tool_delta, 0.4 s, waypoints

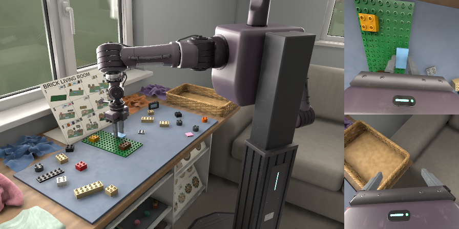R 416 525 1586, -13 74 66, 98 -1 20, 110. L -234 637 1201, 0 100 0, 50 0 87, 31. Base. Camera 683, 1 41 91, 100 -3 0

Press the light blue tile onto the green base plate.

R500500500500500500500 L500500502500500500469 B500500500
